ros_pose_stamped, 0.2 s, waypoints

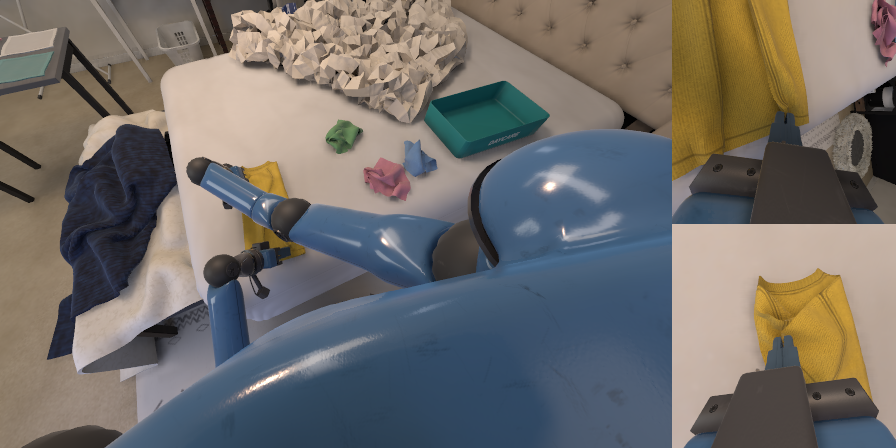R 712 31 34, 41 -33 -85, -21 -94 26, 3. L 394 -3 21, 24 -62 -74, -48 -74 47, 2. Base. Camera 88 -29 691, 42 -22 -88, -45 -89 0
right_pose: {position: {x: 0.7120, y: 0.0314, z: 0.0337}, orientation: {x: 0.959, y: -0.075, z: 0.224, w: 0.155}}
right_gripper: {position: 0.0029}
left_pose: {position: {x: 0.3935, y: -0.0031, z: 0.0209}, orientation: {x: 0.913, y: -0.196, z: 0.196, w: 0.299}}
left_gripper: {position: 0.0019}
base: {forward: 0.0000, left: 0.0000, turn_left: 0.000}

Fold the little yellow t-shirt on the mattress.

right_pose: {position: {x: 0.7119, y: 0.0304, z: 0.0352}, orientation: {x: 0.959, y: -0.073, z: 0.226, w: 0.152}}
right_gripper: {position: 0.0189}
left_pose: {position: {x: 0.3941, y: 0.0037, z: 0.0221}, orientation: {x: 0.912, y: -0.196, z: 0.201, w: 0.298}}
left_gripper: {position: 0.0189}
base: {forward: 0.0001, left: 0.0000, turn_left: 0.000}
